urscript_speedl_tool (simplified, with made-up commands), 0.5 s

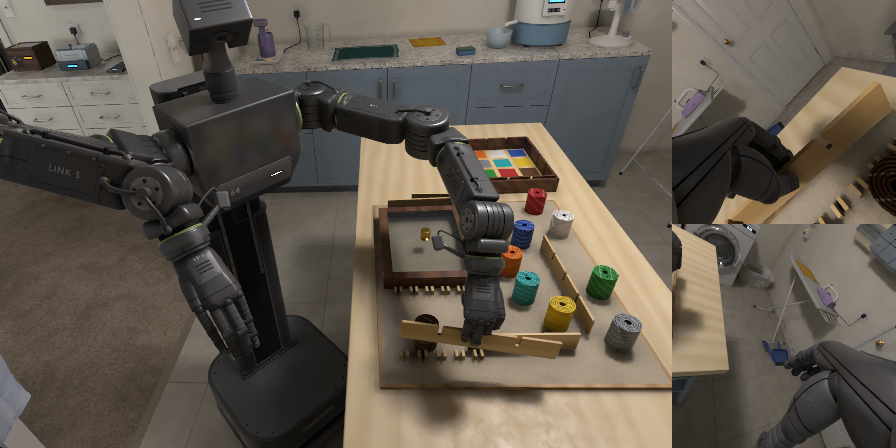R -174 453 408, 0 100 0, 65 0 -76, 81, tips 13 -10 103, 18 89 104, 3 90 105, -11 90 102, -24 88 86. L 193 617 501, 0 100 0, 19 0 98, 1, tips 13 -33 104, 20 -46 105, 5 -46 105, -9 -35 47, -18 -35 43. Base. Camera 723, -4 59 81, 100 7 0

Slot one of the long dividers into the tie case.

right: speedl(in_tool([0.000, 0.000, 0.000, 0.00, 0.00, 0.00]), a=5)
right: rq_move(0)
right: set_thumb([0.000, 0.000, 0.000])
right: set_index([0.000, 0.000, 0.000])
right: set_middle([0.000, 0.000, 0.000])
right: set_ring([0.000, 0.000, 0.000])
right: set_little([0.000, 0.000, 0.000])
left: speedl(in_tool([0.000, 0.001, -0.015, 0.00, 0.00, 0.00]), a=5)
left: rq_move(255)
left: set_thumb([0.000, 0.000, 0.000])
left: set_index([0.000, 0.000, 0.000])
left: set_middle([0.000, 0.000, 0.000])
left: set_ring([0.000, 0.000, 0.000])
left: set_little([0.000, 0.000, 0.000])
set_base([0.000, 0.000, 0.000])
